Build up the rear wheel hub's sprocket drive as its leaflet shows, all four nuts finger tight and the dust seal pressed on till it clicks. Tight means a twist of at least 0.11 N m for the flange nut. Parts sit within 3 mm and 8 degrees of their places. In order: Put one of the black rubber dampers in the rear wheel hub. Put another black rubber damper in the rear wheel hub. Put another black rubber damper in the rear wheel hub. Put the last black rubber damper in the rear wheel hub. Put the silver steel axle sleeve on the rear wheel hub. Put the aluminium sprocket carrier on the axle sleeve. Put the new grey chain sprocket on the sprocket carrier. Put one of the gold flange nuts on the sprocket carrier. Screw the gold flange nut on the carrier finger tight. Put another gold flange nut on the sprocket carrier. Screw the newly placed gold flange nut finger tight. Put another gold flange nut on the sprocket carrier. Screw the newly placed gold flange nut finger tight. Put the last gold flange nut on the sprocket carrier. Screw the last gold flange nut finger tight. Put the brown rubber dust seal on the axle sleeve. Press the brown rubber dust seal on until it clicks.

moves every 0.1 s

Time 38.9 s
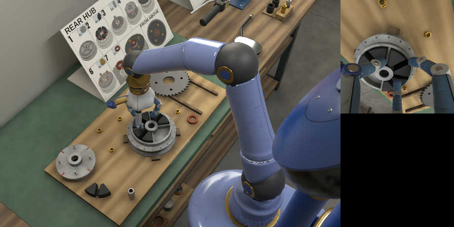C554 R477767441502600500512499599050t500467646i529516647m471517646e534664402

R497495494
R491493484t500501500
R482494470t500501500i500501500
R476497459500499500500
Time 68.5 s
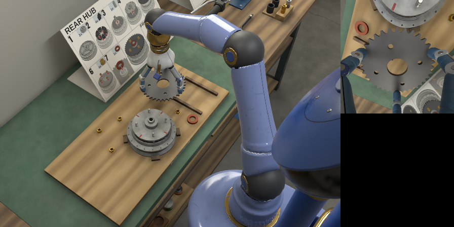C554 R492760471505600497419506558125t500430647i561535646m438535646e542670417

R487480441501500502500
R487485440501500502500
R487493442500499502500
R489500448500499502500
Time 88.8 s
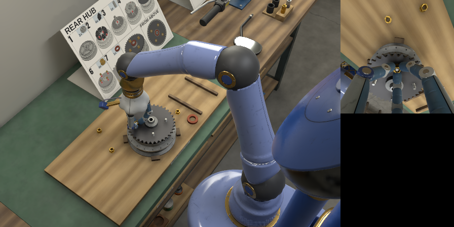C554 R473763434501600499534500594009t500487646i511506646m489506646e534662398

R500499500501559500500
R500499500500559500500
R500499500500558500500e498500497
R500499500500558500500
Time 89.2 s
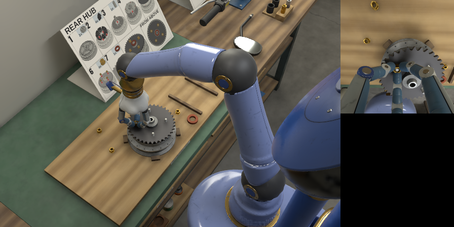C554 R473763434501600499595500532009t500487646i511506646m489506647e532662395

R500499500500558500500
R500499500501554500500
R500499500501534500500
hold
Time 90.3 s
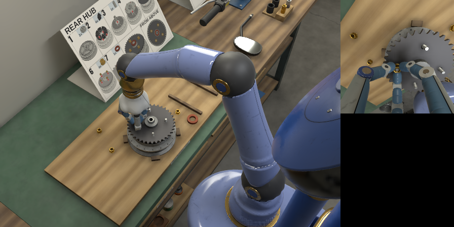C554 R473763434500600500595500470009t500487646i511506647m489506647e531662393

R500498500500499500500t500507497i491495495m509494495
R500497499500493500500t500502499i497498498m503498498
R500497499500473500500t500499500i501500500m499500500
R500497500500453500500t500499500i501500500m499501500
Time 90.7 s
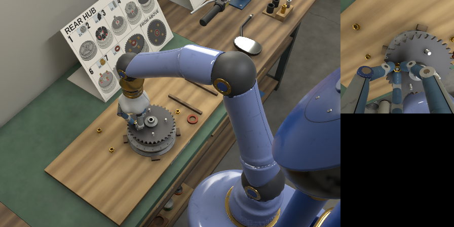C554 R473763434501600500599500489011t500486647i512507647m488506647e532662393

R500498500500444500500t500498500i501501500m499501500
R500499500500442500500t500498500i502501500m498502500
R500500500499442500500t500497499i503501499m498502499
R500500500499442500500
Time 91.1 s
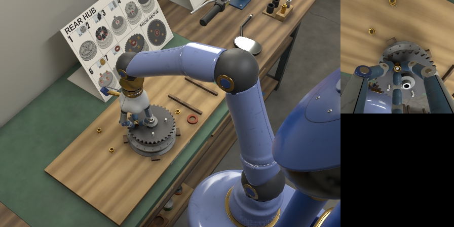C554 R472762434501600500564500577017t500483646i514508647m486508646e533662395

R500500500500442500500t500499500m498501500e506501509
R500500500500442500500
R501500501500442500500
R500500500500442500500t500499500
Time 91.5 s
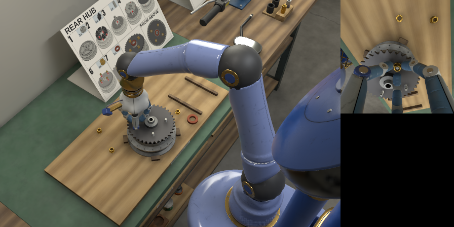C554 R473762434501600500481500598020t500482646i516509646m485509647e535662398

R500500499499442500500
R500500500499442500500
R500500500500442500500
R500499500500442500500
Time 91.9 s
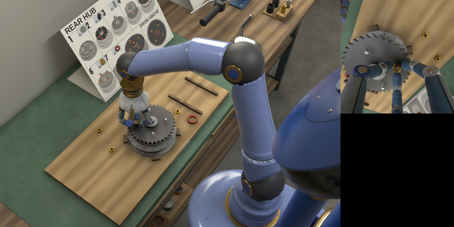C554 R473762434501600500412500547020t500481646i516509646m484509647e537663401

R500500500500442500500e506503511
R500500500500442500500
R500500500500442500500
R500500500500443500500
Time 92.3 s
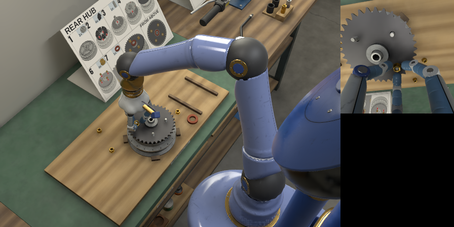C554 R473762434500600500408500461020t500481646i516509646m484509647e540664406

R500500500500442500500
R500500500500442500500e508505515
R501500500500443500500
R501500500500442500500
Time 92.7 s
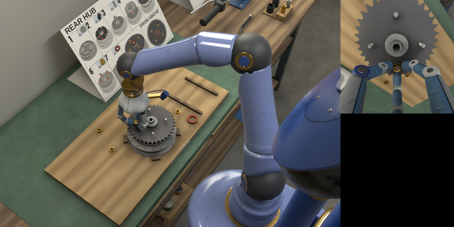C554 R473762434500600500472500404020t500481646i516509646m484509647e543666412

R500500500500442500500
R500500500500442500500
R500500500500442500500e508512521
R500501500500443500500
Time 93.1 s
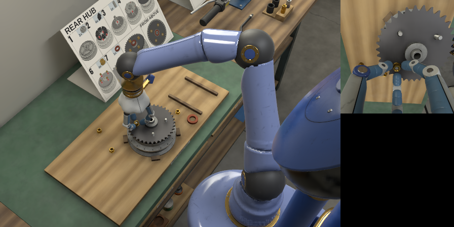C554 R473762434501600500558499418020t500481646i516509646m484509647e547670419

R500502500500442500500
R500502500500446500500
R500501500500467500500
R500500500500489500500
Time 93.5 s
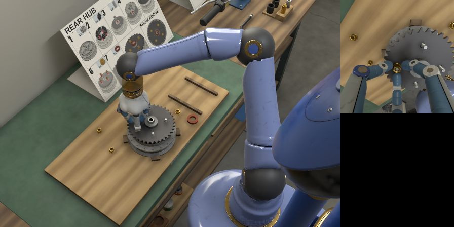C554 R473763434501600500594499467020t500481646i516509646m484509647e549675427

hold
hold
R500500500500502500500t500502500i498499500m503499500
R500500500500508500500t500504500i496498500m504498500
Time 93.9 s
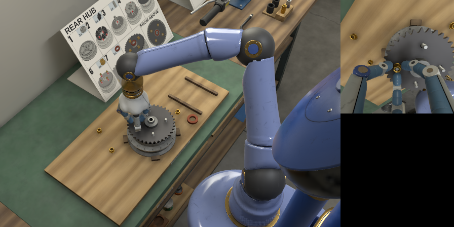C554 R473763434501600500594499467020t500482646i516509646m485509647e549675427

R500500500500527500500t500504500m505498500
R500500500500547500500t500504500i496498500m505497500
R500499499500556500500t500499500i496498500m500499500
R500499500500558500500t500503498i496498498m504497497
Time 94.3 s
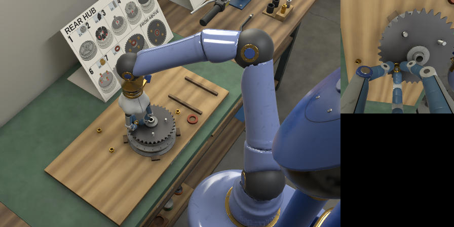C554 R473763434501600500549499413013t500484647i512507647m488507647e547671421

R500500500500558500500t500507496i492496495m508494494
R500500500500559500500t500510496i489494493m513493493
R500499500500558500500m511493493e493493485
R500499500500558500500t500508497m511493494
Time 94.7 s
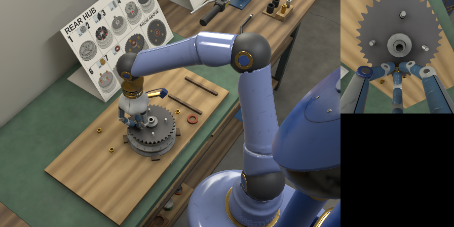C554 R472763434500600499463499407009t500487646i511506646m490507646e543666413

R501499500500558499500
R501499500500558499500
R500499500500558500500
R500499500500558500500
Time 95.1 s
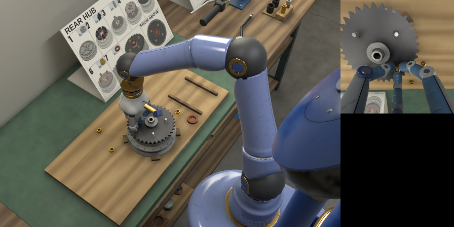C554 R472763434500600499404500471009t500487646i511506646m490507646e540664407

R501499500500558500500
R501499500500557500500
R501499500500557500500e496498494
R500499500500558499500
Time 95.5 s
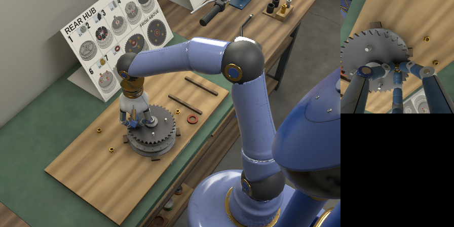C554 R473763434500600499417501556009t500487646i511506646m490507646e537663402

R500500500500559499500
R500499500501558500500
R500499500501558500500t500507496i489496494m510492493
R500499500500558500500
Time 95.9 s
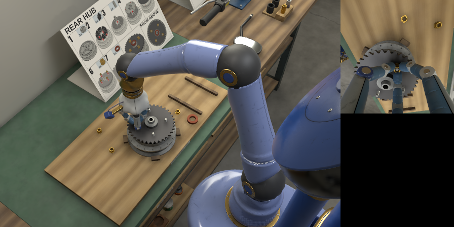C554 R473763434501600500491501600009t500487646i511506646m490507646e535662399

R500499500500558500500
R500499500501558500500
R500499500501558500500
R500499500500558500500
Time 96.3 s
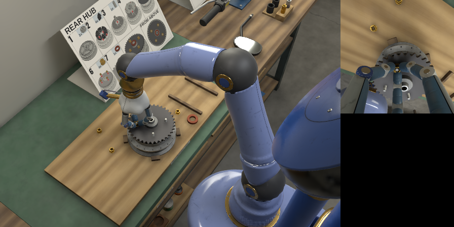C554 R473763434501600500572500569009t500487645i511506646m490507646e533662396

R500499500500558500500e498500496
R500499500501558500500
R500499500501558500500
R500499500500554500500
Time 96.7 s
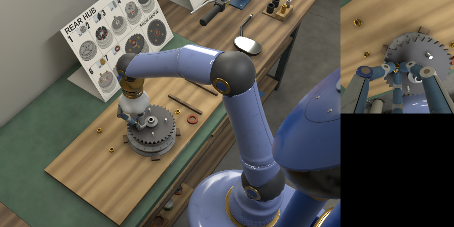C554 R473763434501600500600499498009t500487645i511506646m490507646e531662393

R500499500500533500500
R500499500500511500500
hold
hold
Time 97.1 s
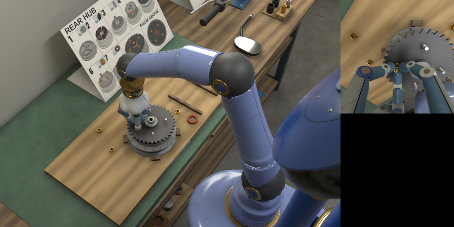C554 R473763434500600500595500469009t500487645i511506646m490507646e531662393

R500498500500498500500t500504498i495498497m505496497
R500498500500493500500t500501500i499500500m501500500
R500497500500473500500t500499500i501500500m499500500
R500497499500452500500t500498500i501500500m499501500
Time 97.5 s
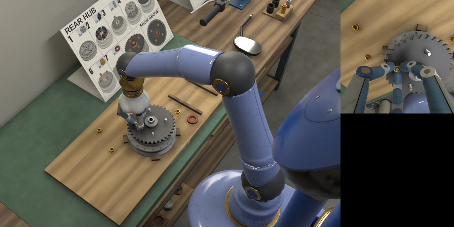C554 R472763434501600500600499498013t500486646i512508646m488507647e531662393

R500498499500444500500t500498499i502501499m499501499
R500499500500443500500
R500500500500442500500t500499500
R500500500500442500500t500500501e506501509
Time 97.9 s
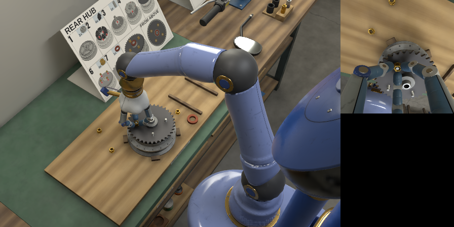C554 R472762434501600500565499576015t500484645i513508645m487508646e533662395

R500500500500442500500t500499501i502500501m498501501
R500500501499442500500t500499501m497501501
R500500500499443500500
R500500500500443500500t500499500
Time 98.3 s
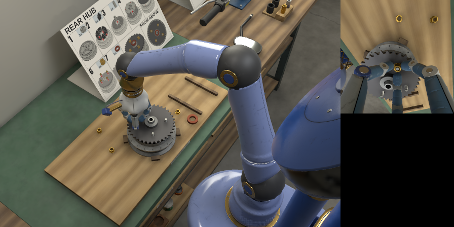C554 R473762434501600500483500598018t500483646i515508646m485509646e535662398

R501500500500442500500t500499500
R500500500499442500500i501501500
R500500500499442500500
R500500500500442500500
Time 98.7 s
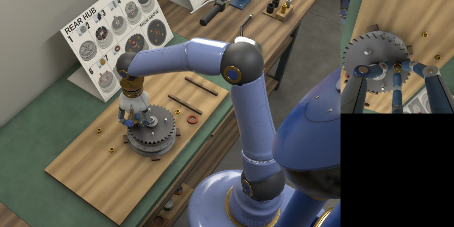C554 R473763434501600500418501558020t500482646i515509646m485509647e537663401

R500500500500442500500e507502511
R500500500500442500500
R500500500500442500500
R500499499500443500500
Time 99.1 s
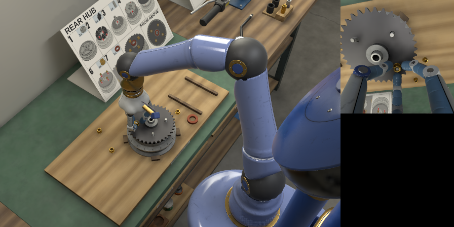C554 R472763434500600500408500462020t500482646i516509646m485509647e539664405

R500500500500443500500
R500500500500443500500
R500500500500442500500e508506516
R500500500500442500500
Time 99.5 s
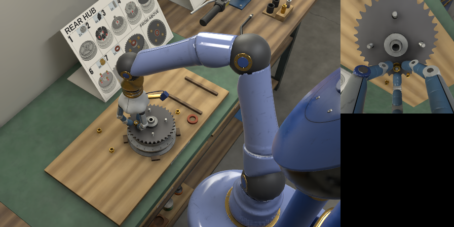C554 R473763434500600500471500404020t500482646i516509646m485509647e542665411

R500500500500442500500
R500500499500443500500
R501500500500443500500
R500501500500442500500
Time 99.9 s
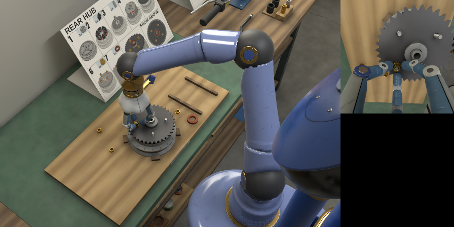C554 R473763434500600500555500417020t500482646i516509646m485509647e546669418

R500502500500442500500e508516523
R500502500500446500500
R500501500500467500500
R500500500500489500500
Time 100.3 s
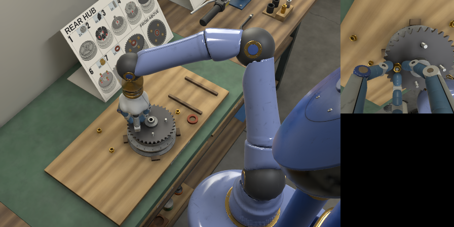C554 R473763434501600500593499464020t500482646i516509646m485509647e549675426

hold
hold
hold
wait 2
R500501500
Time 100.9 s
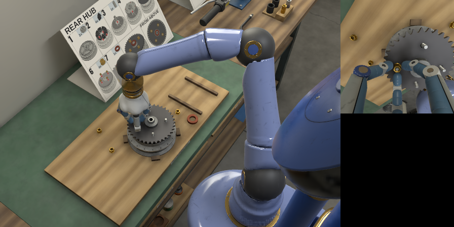C554 R473763434501600500594499466020t500482646i516509646m485509647e549675426

hold
hold
hold
R500500500500502500500t500504500i497498500m504498500
R500500500500507500500
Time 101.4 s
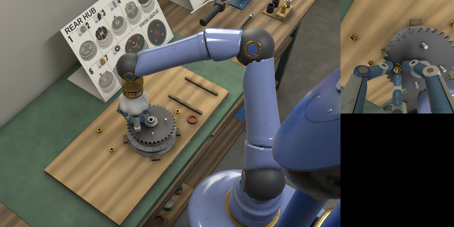C554 R472764434501600500594499465019t500483646i515509646m485509647e549675426

R500500500500527500500t500505500i497498500m504497500
R500500500500547500500t500505500i496498500m505497500
R500499500500555500500t500499500m500499500
R501500500500557500500t500503499i497499499m503497498
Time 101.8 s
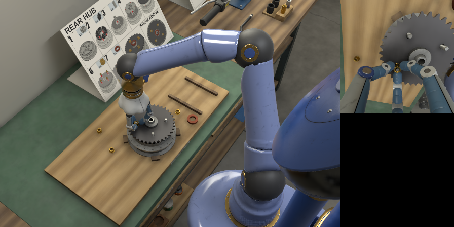C554 R472764434500600500557499418013t500486647i513507647m488507648e546670420

R501500500500558500500t500507496i493497496m508495495
R500500500500558500500t500511494i489494493m513492492
R500500500500557499500t500511494
R500499500500557499500t500510495
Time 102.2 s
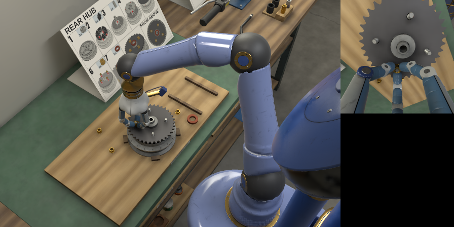C554 R473764434501600500473500404010t500487646i511507646m489507646e542666412

R500499500500558500500
R501499500500558500500e495496489
R500499500500557500500
R500499500500557500500
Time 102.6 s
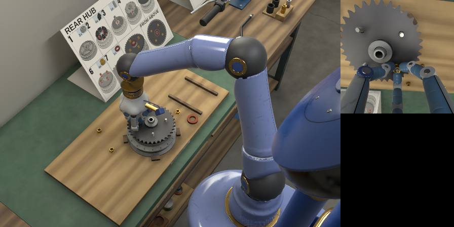C554 R472764434500600499408500461010t500487646i511507646m489507646e539664407

R500499500500557500500
R500499500500558500500
R500499500500558499500
R500499500500557499500
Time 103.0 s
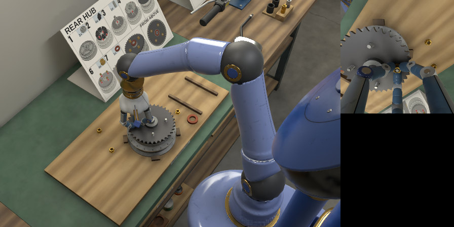C554 R473764434501600499411501546010t500487646i511507646m489507646e536663402

R500499500501558500500
R501499500501557500500
R501499500500557500500e498498495
R500499500500558500500m511491493
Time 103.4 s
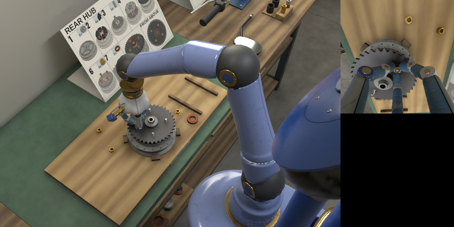C554 R473764434501600500468500595010t500487646i511507646m489507646e535662399

R500499500500558500500
R500499499500557500500
R500499500501557500500
R500499500501557500500
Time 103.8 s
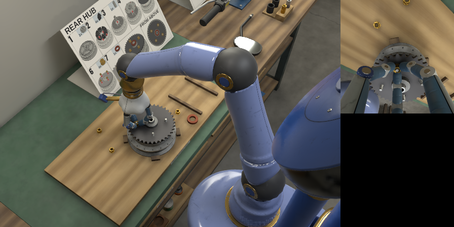C554 R473764434501600500562500578010t500487646i511507646m489506646e532662396

R500499500500558500500
R500499500500557500500
R500499500500558500500
R500499500500554500500
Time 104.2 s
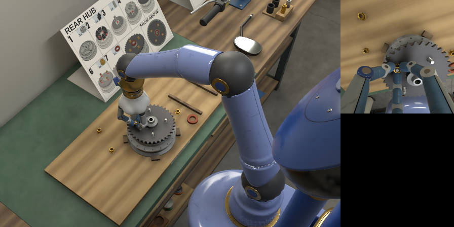C554 R473764434500600499600500502010t500487646i511507646m489506646e531662393

R500499500501533500500
R500499500501511499500
hold
R500499500500500500500
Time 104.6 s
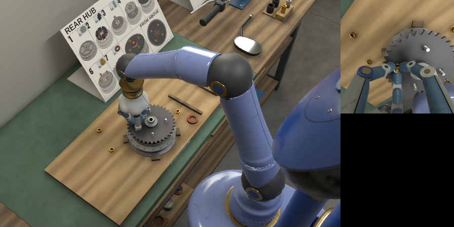C554 R472764434501600500596499472010t500487646i511507646m489506646e530662392

Rt500507497i493495496m508494495
R500498500500498500500t500502499i497498499m503498499
R500498500500493500500t500499500i501500500m499500500
R500497499500475500500t500499500i501501500m499501500e505500505
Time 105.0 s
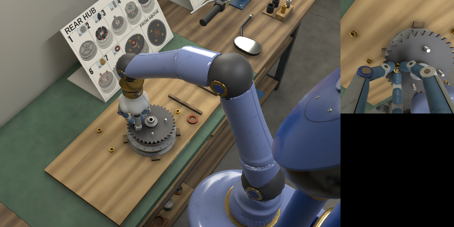C554 R472764434501600500597499474011t500486646i512507646m488506647e530662392

R500497499500457500500t500498500i502501500m499501500
R501498501500449500500t500498500m498501500
R500499500499447500500
R500499500499448500500
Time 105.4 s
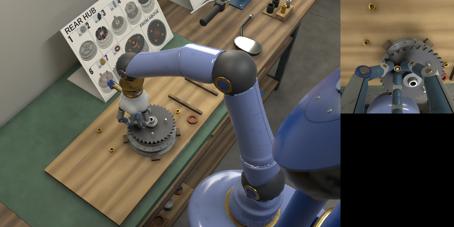C554 R472763434501600500588499547016t500484646i514508646m487507647e532662395

R500500500500448500500
R500500500500448500500t500499500m499501500
R500500500500447500500i501501500m498501500
R500500500499447500500t500499500
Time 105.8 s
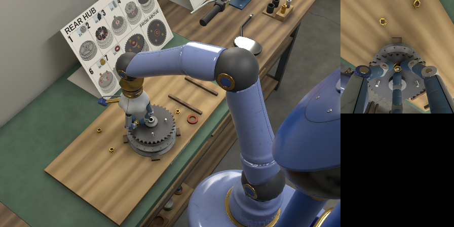C554 R472763434501600500537500593017t500483646i514508646m486508647e534662397

R500500500499448500500t500499500m499501500
R500500500500447500500i501500500
R500499500500447500500i501500500e506501508
R500499500500448500500
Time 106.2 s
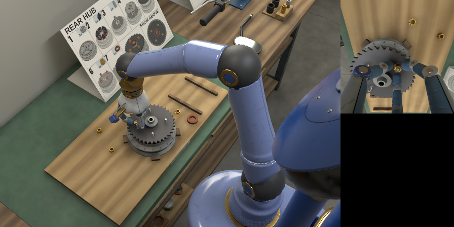C554 R472763434501600500449500586020t500482646i515509646m485509647e536662399

R500500501499448500500
R500500500499448500500
R500500500500451500500
R501500500500470500500
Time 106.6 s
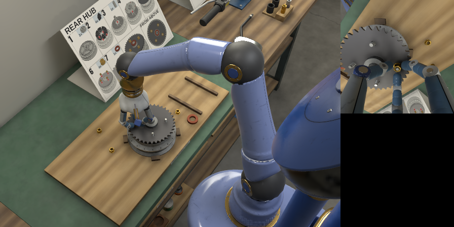C554 R472763434501600500403501525020t500482646i516509646m485509647e537663402

R501500500500490500500
hold
hold
R500500500500495500500t500504500i496498500m504497500
